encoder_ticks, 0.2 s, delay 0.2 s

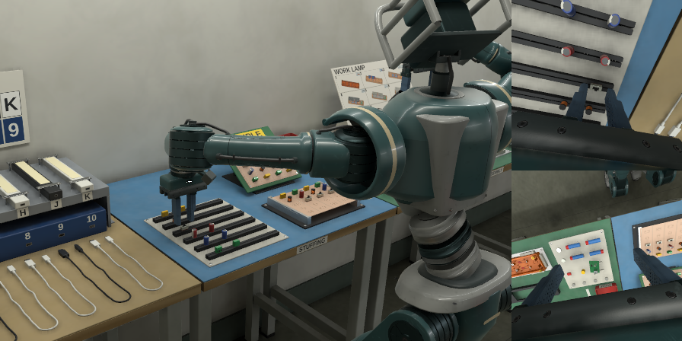R joints 125 76 -89 120 -63 115 -130, 311 -332 309, 0 0 -100, 0 100 0, 110. L joints 93 54 -108 89 -88 75 -146, 497 325 44, 0 0 -100, -1 100 0, 29. Torso joints 357. Base. Camera -688 1099 732, 71 -60 -37, -64 -77 3
3475,2917,1031,3416,1327,3358,569,110,3106,2664,817,3056,1050,2897,388,29,357,0,0,2048

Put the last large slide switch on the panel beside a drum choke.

3475,2917,1031,3416,1328,3358,569,110,3091,2659,814,3049,1043,2881,389,29,357,0,0,2048
